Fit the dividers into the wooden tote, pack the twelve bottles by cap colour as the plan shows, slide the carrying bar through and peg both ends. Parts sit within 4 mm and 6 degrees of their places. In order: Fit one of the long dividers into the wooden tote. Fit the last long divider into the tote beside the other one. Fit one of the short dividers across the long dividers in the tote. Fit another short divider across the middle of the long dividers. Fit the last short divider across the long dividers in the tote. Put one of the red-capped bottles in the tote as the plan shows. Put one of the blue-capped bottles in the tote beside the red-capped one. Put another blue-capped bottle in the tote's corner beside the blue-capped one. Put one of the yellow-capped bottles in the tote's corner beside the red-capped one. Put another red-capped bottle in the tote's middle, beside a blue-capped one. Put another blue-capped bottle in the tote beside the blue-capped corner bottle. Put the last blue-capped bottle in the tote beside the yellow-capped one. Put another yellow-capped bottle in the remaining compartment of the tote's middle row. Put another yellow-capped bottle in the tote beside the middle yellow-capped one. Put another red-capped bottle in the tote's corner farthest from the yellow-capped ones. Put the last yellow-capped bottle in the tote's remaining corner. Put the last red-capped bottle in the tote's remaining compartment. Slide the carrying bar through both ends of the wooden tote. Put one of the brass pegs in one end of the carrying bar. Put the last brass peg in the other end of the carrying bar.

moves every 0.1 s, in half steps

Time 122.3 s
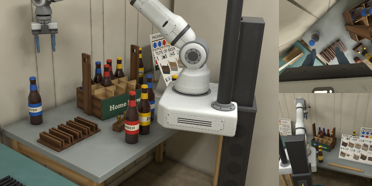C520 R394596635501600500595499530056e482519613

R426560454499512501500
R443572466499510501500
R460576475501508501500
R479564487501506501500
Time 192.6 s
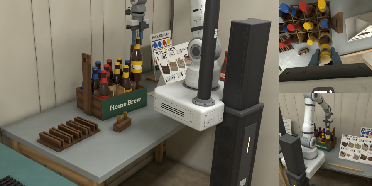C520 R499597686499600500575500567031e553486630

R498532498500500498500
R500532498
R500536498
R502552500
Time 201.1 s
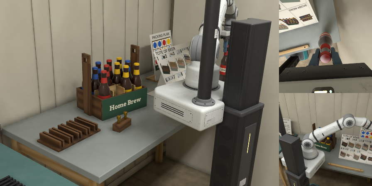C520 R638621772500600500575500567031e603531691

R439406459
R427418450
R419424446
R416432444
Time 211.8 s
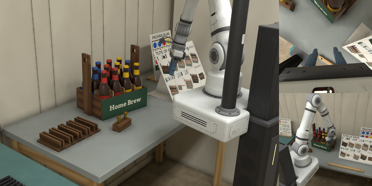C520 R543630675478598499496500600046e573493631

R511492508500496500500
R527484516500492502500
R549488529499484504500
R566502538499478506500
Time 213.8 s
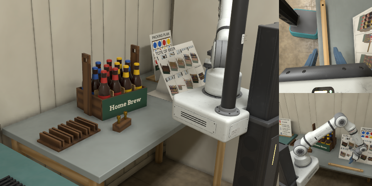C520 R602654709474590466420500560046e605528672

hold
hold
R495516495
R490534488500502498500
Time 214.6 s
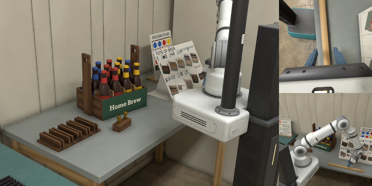C520 R600667705474591466421500561046e605536677

R497548495
R497542495
R497538495
R498532498
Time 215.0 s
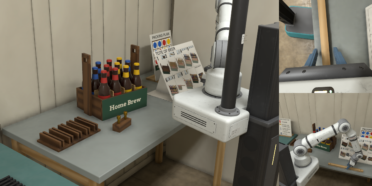C520 R599677705474591466421500561046e605542680

R498520498
hold
hold
R500498498500500500460
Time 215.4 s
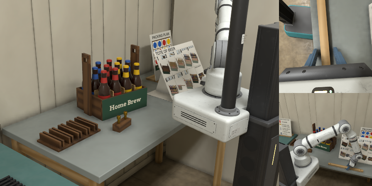C520 R599679704474591466421500561046e605544681

R500500500500500500460
R500500500500500500460
R500500500500500500465
hold
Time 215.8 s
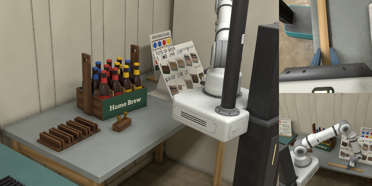C520 R599679704474591466421500561024e605544681

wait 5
R500500498
hold
hold
hold
R500480500
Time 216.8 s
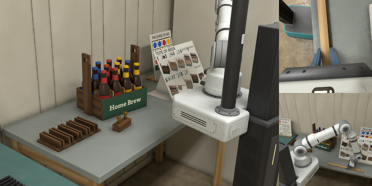C520 R599679704474591466421500561023e606544681

R500460500
R500440500
R498428500500500500500
R493412507500502500500
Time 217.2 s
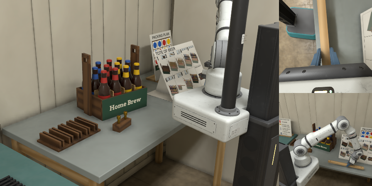C520 R599666704474591467421500561023e605535677

R485400515500504500500
R474398525
R464402535500504502500
R454408544498506502500
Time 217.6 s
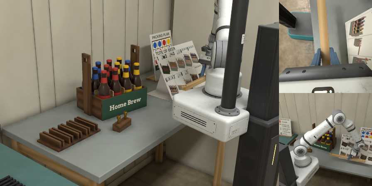C520 R593646710473591468423500564023e600523670

R447414548498508502500
R444418552500506500500
R442422553500506500500
R437426556500506502500
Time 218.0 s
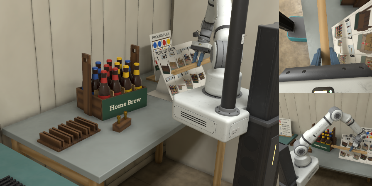C520 R583631719472591469426500567023e594518667

R435430558500508502500
R434434560500508500500
R433434560500506500500
R430438561500506502500
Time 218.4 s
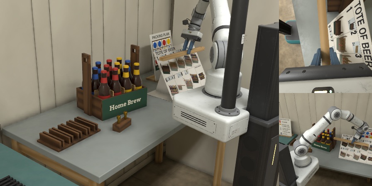C520 R567615733470591470429500571023e587520668

R426444560500506502500
R424452562500506502500
R422460559500506500500
R426480550
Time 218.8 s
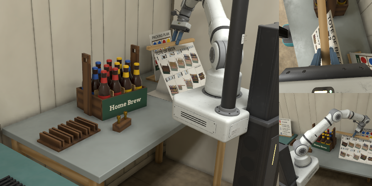C520 R554607744469590471432501573023e580527673

R435500536500504502500
R453518519
R473526505
R488520498
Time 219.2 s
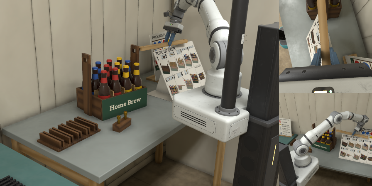C520 R543610749468590471433501574023e575534677

hold
hold
hold
R492496490502502500500
R481496482
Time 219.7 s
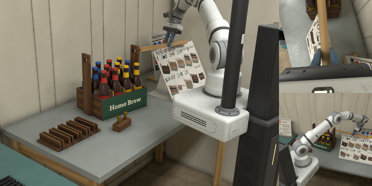C520 R543610749468590471433500575023e575533676

R478494477
R479496481
R483496484
R483498484
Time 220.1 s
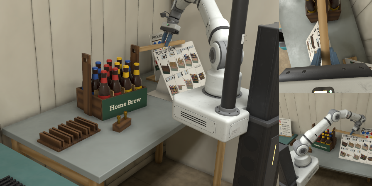C520 R539610745468590472434499575023e573529673

hold
R495498495
hold
hold
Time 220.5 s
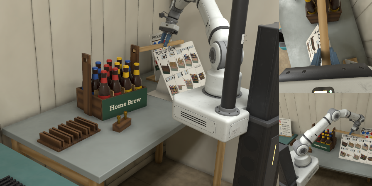C520 R537610743468591472434500575023e572528672

R486498487
R471498474
R457498460
R454496456
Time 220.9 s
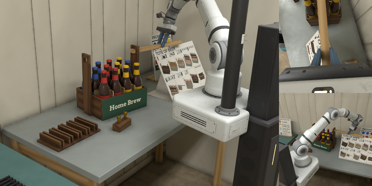C520 R532610739468591472434499575023e570525670

R452496453
R450496453
R449498453
R449498453
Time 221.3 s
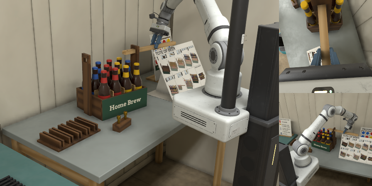C520 R523610730468591473434499575023e565519664

R450498453
R450496453
R450496453
R450496453
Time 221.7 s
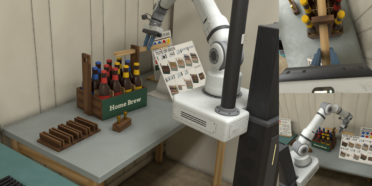C520 R512610721468591473434499575023e561515659

R456496456
R463496462
R470496469
R477496475
